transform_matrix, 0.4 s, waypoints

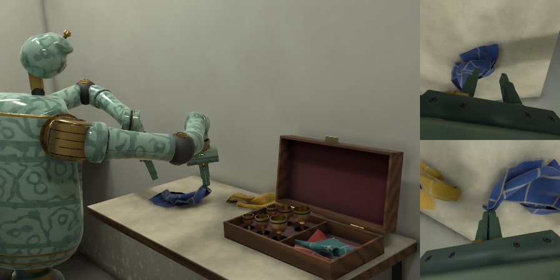R 610 -77 64, 7 -2 -100, -80 59 -7, 1. L 472 44 103, 26 -11 -96, 45 89 2, 42. Base. Camera -373 -1504 586, 57 80 -21, 80 -59 -8
right matrix: -0.590 -0.804 0.069 0.610 -0.807 0.591 -0.020 -0.077 -0.025 -0.068 -0.997 0.064; gripper: 0.001
left matrix: -0.855 0.447 0.261 0.472 0.434 0.894 -0.109 0.044 -0.282 0.020 -0.959 0.103; gripper: 0.042
base: 0.000 0.000 0.000

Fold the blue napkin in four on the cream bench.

right matrix: -0.591 -0.804 0.069 0.610 -0.806 0.591 -0.020 -0.077 -0.025 -0.068 -0.997 0.064; gripper: 0.000
left matrix: -0.923 0.239 0.302 0.480 0.230 0.971 -0.064 0.025 -0.308 0.010 -0.951 0.087; gripper: 0.040
